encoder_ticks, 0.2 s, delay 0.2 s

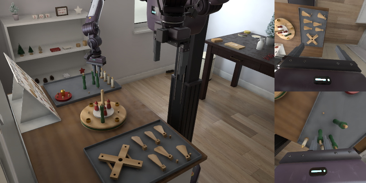R joints 80 68 -122 110 -52 -17 -88, 344 -319 103, 0 0 -100, 59 -81 0, 19. L joints -8 133 7 110 -69 38 124, 414 398 454, 0 0 -100, 0 100 0, 110. Torso joints 909. Base. Camera 884 911 747, -49 -71 -50, -83 56 2
2963,2825,663,3304,1456,1860,1042,19,1957,3565,2129,3305,1266,2483,3458,110,909,0,0,2048

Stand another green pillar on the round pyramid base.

2975,2741,712,3354,1374,1841,1194,0,1954,3565,2129,3302,1267,2483,3457,110,909,0,0,2048
